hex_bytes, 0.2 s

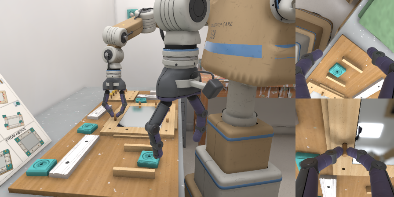R -142 315 790, -2 99 -15, 99 0 -14, 4, tips 0 -10 145, 0 10 145. L 53 204 355, 0 100 0, -84 0 -54, 80, tips 0 48 146, 0 -48 146. Base. Camera 374, -1 30 95, 100 3 0

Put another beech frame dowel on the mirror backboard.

800800800800800800FFF8008117F88008008008008008008008008005D4800800800800800800800800800
